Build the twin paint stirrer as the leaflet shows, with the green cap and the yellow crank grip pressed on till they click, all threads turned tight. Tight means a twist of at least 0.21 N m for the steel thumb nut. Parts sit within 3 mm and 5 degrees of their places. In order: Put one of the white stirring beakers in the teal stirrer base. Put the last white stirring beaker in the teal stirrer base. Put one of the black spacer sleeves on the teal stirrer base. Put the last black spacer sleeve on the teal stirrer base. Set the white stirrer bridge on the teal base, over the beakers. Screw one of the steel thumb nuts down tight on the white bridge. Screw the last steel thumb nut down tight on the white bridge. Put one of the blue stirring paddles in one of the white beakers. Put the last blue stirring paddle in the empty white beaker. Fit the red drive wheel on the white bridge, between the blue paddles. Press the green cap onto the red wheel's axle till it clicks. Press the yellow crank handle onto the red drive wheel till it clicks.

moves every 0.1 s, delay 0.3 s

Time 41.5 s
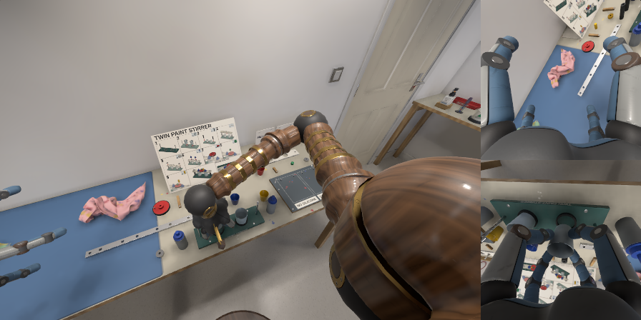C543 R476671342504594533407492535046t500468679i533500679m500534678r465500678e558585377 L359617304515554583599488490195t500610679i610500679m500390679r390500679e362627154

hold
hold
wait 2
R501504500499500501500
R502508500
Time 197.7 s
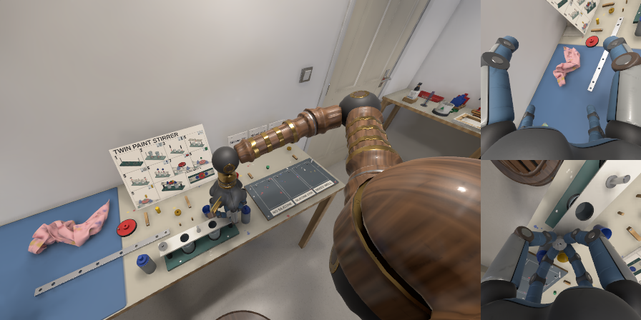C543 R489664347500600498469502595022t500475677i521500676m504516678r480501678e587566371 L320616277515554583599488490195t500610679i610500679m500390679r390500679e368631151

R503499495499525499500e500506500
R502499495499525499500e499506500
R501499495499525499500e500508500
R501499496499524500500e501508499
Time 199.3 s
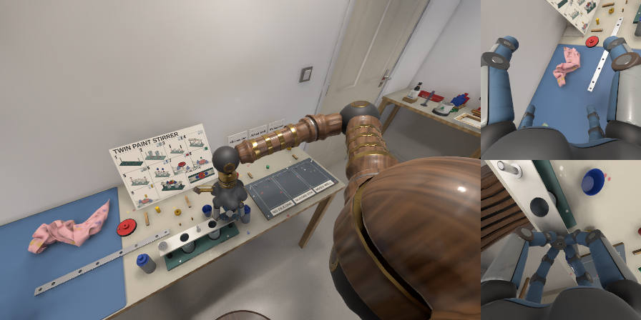C543 R490665347501600498569501572022t500475677i520503676m504516678r481501678e589574370 L320616277515554583599488490195t500610679i610500679m500390679r390500679e368632151

R498500496499480501500t500498500i502499499m501501499r499500499
R499501497499469501500t500497500i502498499m501500498r499499499e497494502
R499501498499459502500i501498499m502499498r499499499e497488502
R499500498499454502500t500501500
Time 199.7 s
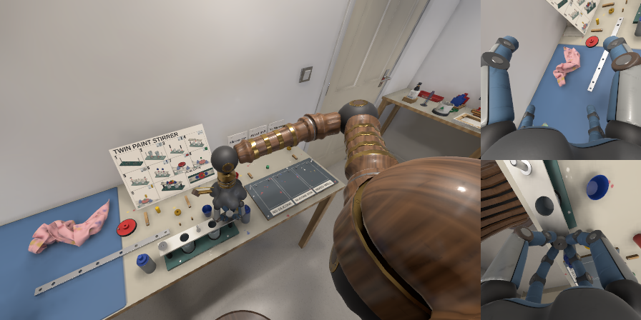C543 R489665346502600497558501581027t500474677i523505677m503520680r478502679e588573370 L320616277515554583599488490195t500610679i610500679m500390679r390500679e368632152

R500500499499452502500m504497498
R500500499498452502500t500503500m504496498e496490501
R501500499499452501500m504496498
R501500498499452502500m504496499
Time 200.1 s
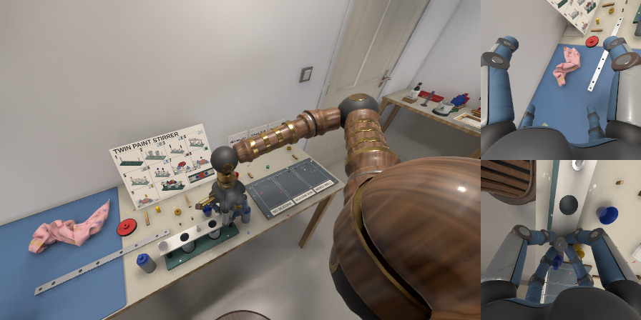C543 R489664346501600498502502600031t500473677i524503676m502523679r476501678e587569371 L320616278515554583599488490195t500610679i610500679m500390679r390500679e368632152

R501500498499452502500m503496499r501501499e497489501
R501500499499452502500m502496499
R501500499499453501500m501496498
R501500499500453501500r503501499e494492501
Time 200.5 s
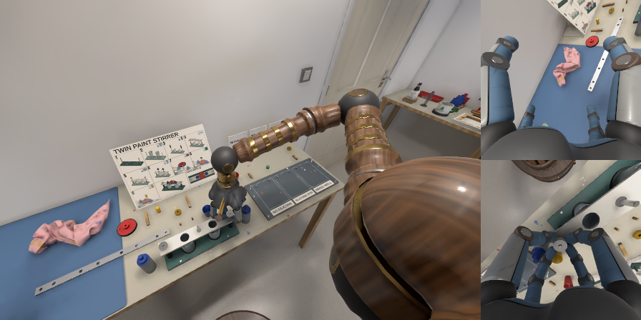C543 R489665346501600497443503582027t500475677i524503676m505522678r475500679e586565371 L320616277515554583599488490195t500610679i610500679m500390679r390500679e368632152

R501500499500453502500m500497499
R501499499499454502500m499497499e495492500
R501499499499454501500m498498499r503503499
R501500500499453501500e494492501
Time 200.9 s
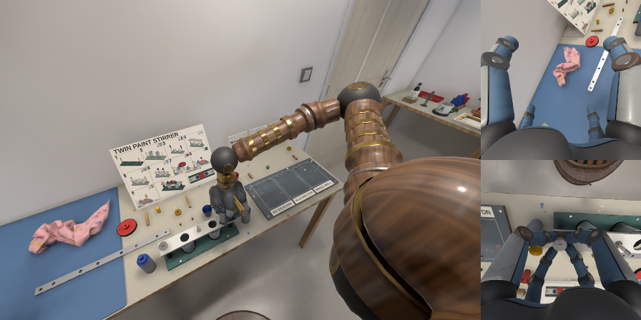C543 R489664346501600497401502514025t500475677i524503676m507520678r476500678e584560372 L320616277515554583599488490195t500610679i610500679m500390679r390500679e368632152

R502500500499453502500m499498499
R502499500500456502500e497491500
R502499499500471501500
Rm500498499
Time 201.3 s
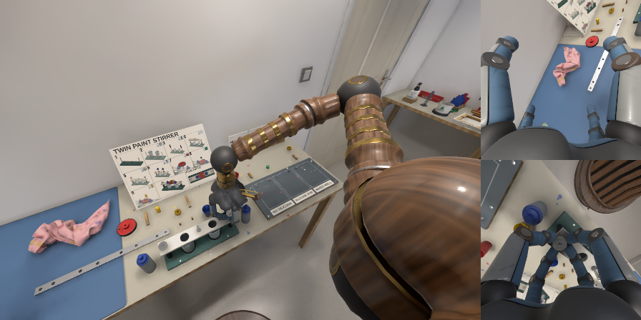C543 R489664346501600497416499446026t500474677i524503676m504519678r477502678e582557372 L320616277515554583599488490195t500610679i610500679m500390679r390500679e368632152

Rr501500500
Rr501499500
R502500500t500497501i503497503m497501501r498498501
R503500501500503500500i501497503
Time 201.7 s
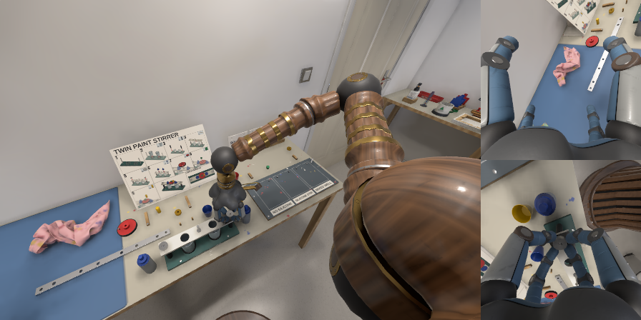C543 R489665346501600497439498421026t500474678i524503676m503520678r477502678e582555372 L320616277515553583599488490195t500610679i610500679m500390679r390500679e368632152

R504500503500508500500i499498502m497501501r498498501
R503500503500515500500i496499500
R502500502501520499500i495500500
R501500501501523499500i495500500
R501501500501525499500i495500500m498498499e500503501
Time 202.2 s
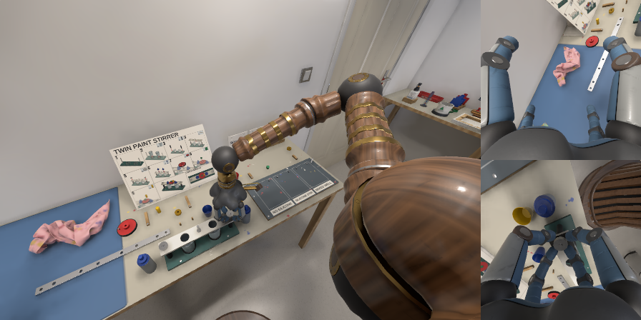C543 R490665347501600497434498425031t500472678i526500679m501523679r476501678e583555372 L320616278515553583599488490195t500610679i610500679m500390679r390500679e368632152

R501501500501525499500t500507497i489500494m498487494r511500495
R501500501501525499500t500515492i477501485m497475485r523500487
R501500502500526500500t500522487i467501476m497464476r533500478e502503500
R502500502500526500500t500516490r531501479
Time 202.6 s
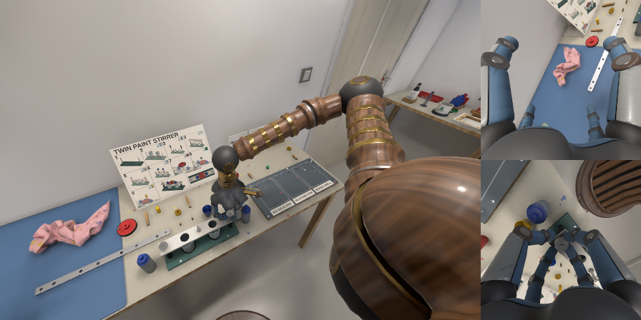C543 R490665347501600497413499450033t500471678i522499680m503523680r475500679e584557372 L320616278515554583599488490195t500610679i610500679m500390679r390500679e368632152

R502499501501525499500t500515492i468502478m498467478r530501481
R502499501501525499500
R502499502501526499500
R502499502501526499500t500515491m497468479e500502500
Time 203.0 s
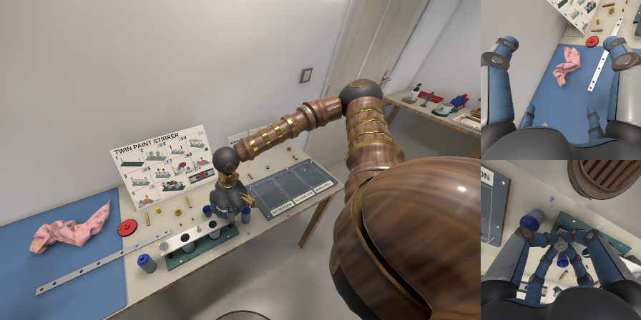C543 R490666347501600496401500486022t500479675i520498678m503520678r479499677e585559372 L320617278515553583599488490195t500610679i610500679m500390679r390500679e368633152

R502499501500526499500
R502499501500525499500
R502499501501525499500
R503499501501526499500e499503500
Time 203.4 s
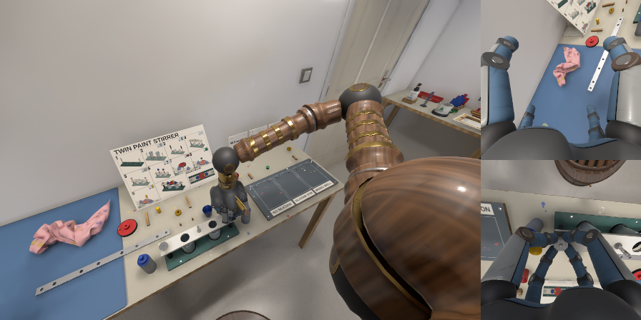C543 R490666347501600497403501524022t500479675i521498678m503520678r479499677e585561372 L320617278515554583599488490195t500610679i610500679m500390679r390500679e368632152

R503499501500526499500
R502499501500526499500
R502499501500525498500
R502499501501525498500i468503478r530503480e497503501
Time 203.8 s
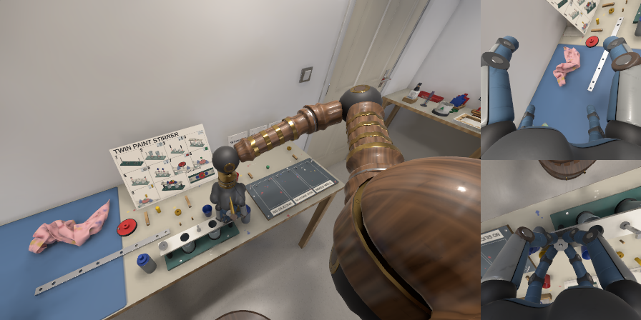C543 R490665347500600497419502559022t500479675i521498678m503520678r479499677e586563371 L320616278515554583599488490195t500610679i610500679m500390679r390500679e368632152

R502499501501526499500 Le499500501
R503499501500526499500
R503499501500525499500
R503499501501525499500i468504478m498470480
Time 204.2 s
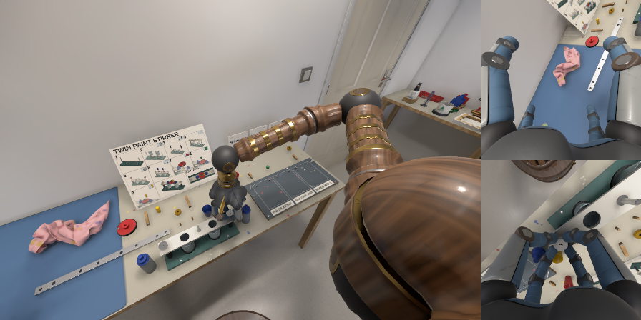C543 R490665347501600497443503582022t500478675i520497678m503519678r479498677e587565371 L320616278515554583599488490195t500610679i610500679m500390679r390500679e367632152

R502499501501526499500
R502499501500526499500e500504500
R502499501500525499500
R502499501500525499500
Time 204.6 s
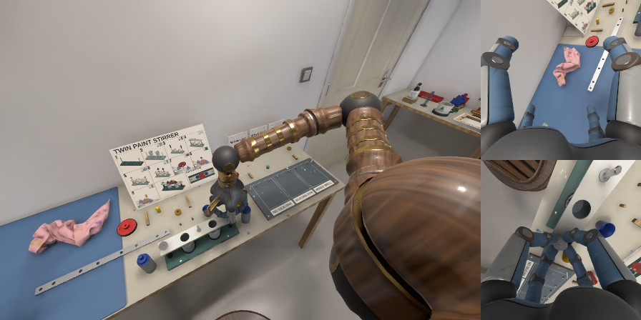C543 R490665347501600497482503598022t500478676i520497678m503519678r479499677e588567371 L320616278515553583599488490195t500610679i610500679m500390679r390500679e368632152

R502499501500526499500
R502499501501526499500e500505500
R502499500501526499500
R502499501500526499500
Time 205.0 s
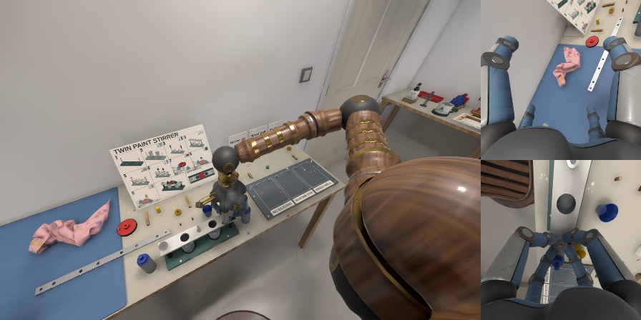C543 R490665347501600497516503599022t500478676i520497678m502519678r479499677e588570371 L320616278515554583599488490195t500610679i610500679m500390679r390500679e368632152

R502499501500525499500e500503500
R502499501500524499500t500517490i469505479r530501480
R502499501500516499500
hold
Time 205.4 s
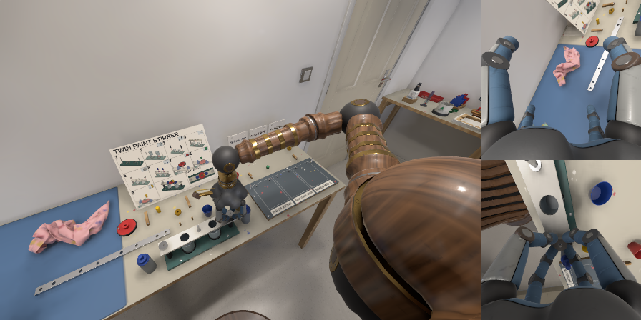C543 R490665347500600497556502583022t500478676i520497678m502519678r479499677e589573370 L320616278515554583599488490195t500610679i610500679m500390679r390500679e368632152

hold
R501500500500500500500
Ri470504480m501470480
hold
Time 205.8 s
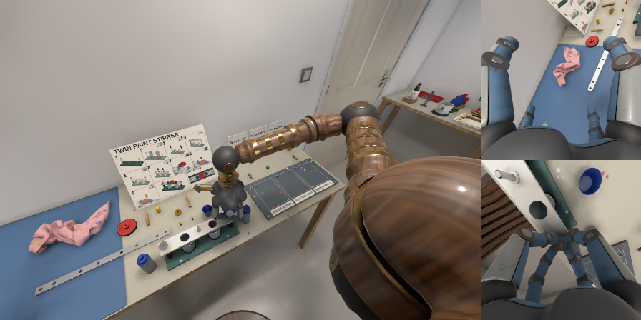C543 R490665347501600497574502567022t500478676i520498678m501519678r479499677e590574370 L320616278515554583599488490195t500610679i610500679m500390679r390500679e368632152

hold
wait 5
R502499500500496500500t500509495i484502491m501484491r517501491
R502499501500491500500t500499500i499500500m500499500r501500500
R502499501500485500500i501500500m500501500r499500500
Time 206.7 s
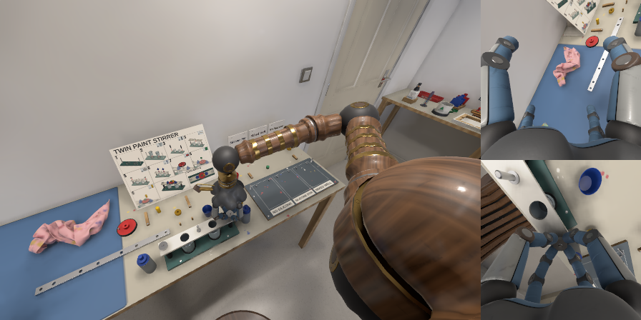C543 R490665347501600497574502567022t500478675i520498677m501519678r479499677e589575370 L320616278515554583599488490195t500610679i610500679m500390679r390500679e368632152

R502499501500478500500t500499500i501500500m501502500r499501500
R502500500500467501500t500499499i502500499m501502499r499501499e496489502
R502500499499458501500r499501499
R502499499499453501500e496490502
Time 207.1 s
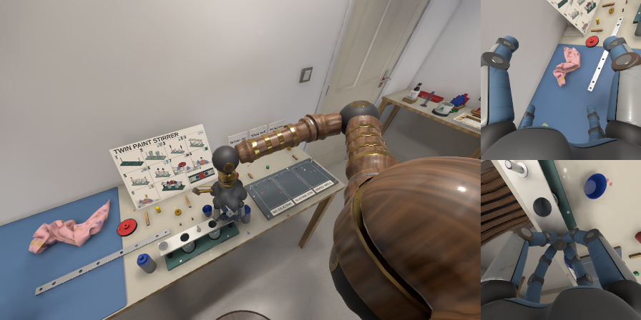C543 R490665347501600497561502579025t500476676i521498678m501521678r477498678e589574370 L320616278515554583599488490195t500610679i610500679m500390679r390500679e368632152

R501499500499452502500
R502500500499452502500e495488501
R502500499499453502500i499499499
R501499499500453502500
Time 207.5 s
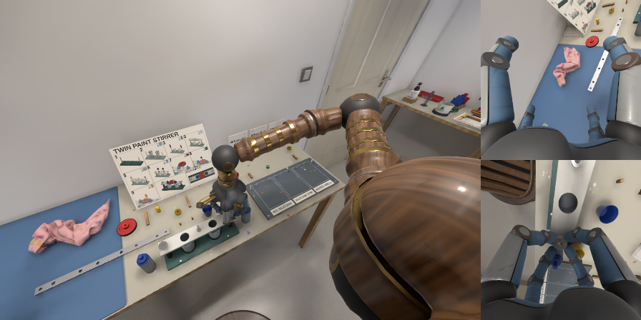C543 R490665347501600497501503600029t500474676i524499678m502522677r476499677e588569371 L320616278515554583599488490195t500610679i610500679m500390679r390500679e368632152

R501500500500453501500i498498499e495490502
R502500500499452501500i497498499
R502499500499452501500t500501500i496499499e495491501
R502499499500453502500t500503500e496491500
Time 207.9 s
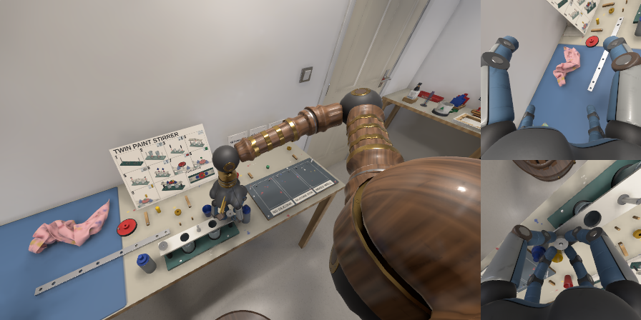C543 R490665347501600497435503576029t500474675i525499678m502523678r475499677e587565371 L320616277515554583599488490195t500610679i610500679m500390679r390500679e368632152

R501499499500453502500i495499498
R502499500499453501500e495491501
R502500500499453501500i495498498
R502500500500452502500t500501500m500499500e495491500
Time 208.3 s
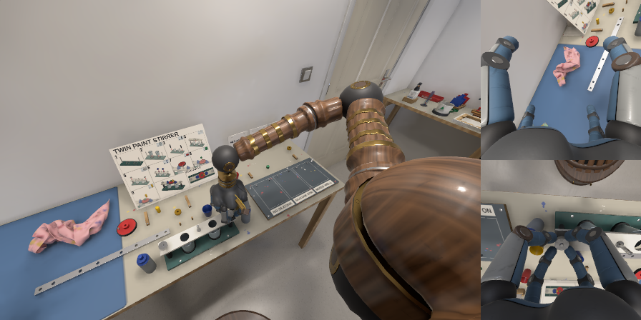C543 R490664347501600497401501513027t500476675i525498678m501523678r475499677e585560371 L320616277515554583599488490195t500610679i610500679m500390679r390500679e368632152

R502500500500452502500i495498498
R501499501500459501500i495499498
R501500500500477501500m502497499
R502500500500493500500m503496499
